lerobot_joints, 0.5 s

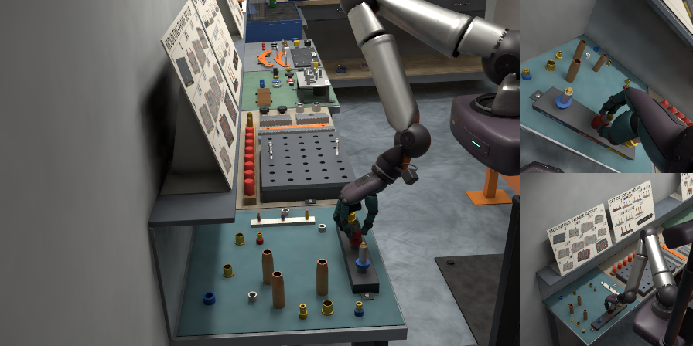R joints 35 71 35 137 16 -61 -41, 388 40 73, 3 4 -100, 100 -7 3, 18, tips 15 30 124, 24 63 126, 6 64 125, -10 42 56, -22 42 51. Torso joints 879. Base. Camera 650 1075 753, -5 -89 -45, -100 8 -6
{"j1.pos": 35.3, "j2.pos": 71.1, "j3.pos": 35.4, "j4.pos": 136.6, "j5.pos": 15.6, "j6.pos": -61.4, "j7.pos": -40.5, "grip.pos": 19, "thumb_x.pos": 14.6, "thumb_y.pos": 29.8, "thumb_z.pos": 124.4, "index_x.pos": 24.1, "index_y.pos": 62.8, "index_z.pos": 126.2, "middle_x.pos": 5.6, "middle_y.pos": 63.5, "middle_z.pos": 124.9, "ring_x.pos": -10.4, "ring_y.pos": 42.2, "ring_z.pos": 56.0, "little_x.pos": -22.1, "little_y.pos": 41.9, "little_z.pos": 50.6, "t1.pos": 878.9, "forward.pos": 0.0, "left.pos": 0.0, "turn_left.pos": 0.0}

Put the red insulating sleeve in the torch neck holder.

{"j1.pos": 35.0, "j2.pos": 72.0, "j3.pos": 34.8, "j4.pos": 136.0, "j5.pos": 14.9, "j6.pos": -61.7, "j7.pos": -40.3, "grip.pos": 21, "thumb_x.pos": 14.6, "thumb_y.pos": 27.5, "thumb_z.pos": 124.4, "index_x.pos": 24.1, "index_y.pos": 64.7, "index_z.pos": 126.3, "middle_x.pos": 5.7, "middle_y.pos": 65.5, "middle_z.pos": 124.9, "ring_x.pos": -10.7, "ring_y.pos": 42.4, "ring_z.pos": 55.9, "little_x.pos": -21.6, "little_y.pos": 41.9, "little_z.pos": 50.5, "t1.pos": 878.9, "forward.pos": 0.0, "left.pos": -0.1, "turn_left.pos": 0.0}
